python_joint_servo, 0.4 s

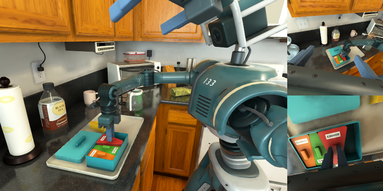R joints 85 12 -88 82 -95 90 75, 478 -1 990, -1 0 -100, -9 -100 0, 12. L joints 39 98 29 120 -54 75 7, 302 277 1428, 75 -52 -41, -61 -79 -11, 110. Torso joints 452. Base. Camera 265 574 1398, 12 -94 -33, -99 -13 2
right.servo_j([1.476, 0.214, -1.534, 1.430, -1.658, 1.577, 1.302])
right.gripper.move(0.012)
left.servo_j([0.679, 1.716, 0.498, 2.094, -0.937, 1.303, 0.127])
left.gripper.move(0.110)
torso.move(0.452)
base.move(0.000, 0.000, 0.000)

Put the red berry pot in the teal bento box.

right.servo_j([1.461, 0.213, -1.544, 1.426, -1.671, 1.561, 1.299])
right.gripper.move(0.009)
